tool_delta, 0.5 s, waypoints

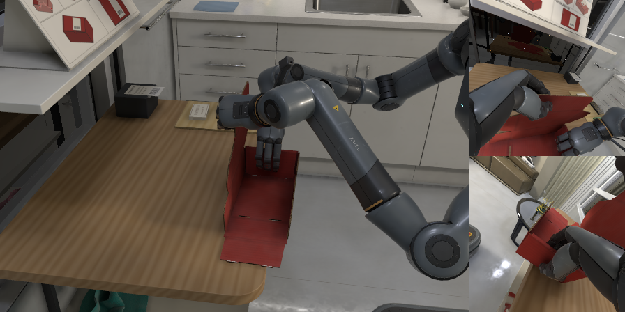R 108 673 1104, -1 100 -8, -16 -8 -98, 21, tips 17 33 122, 26 70 124, 6 70 124, -15 69 120. L 17 461 969, 12 57 81, 99 -4 -12, 0, tips 18 -45 121, 24 -57 124, 6 -59 124, -14 -60 121. Base. Camera 1487, 0 51 86, 100 -1 0

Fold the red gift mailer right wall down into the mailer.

R499494496464500500483t501513497i499488498m500494498r500498500 L495499505499499499500t503479489i499514494m500509496r500503499 B500500500
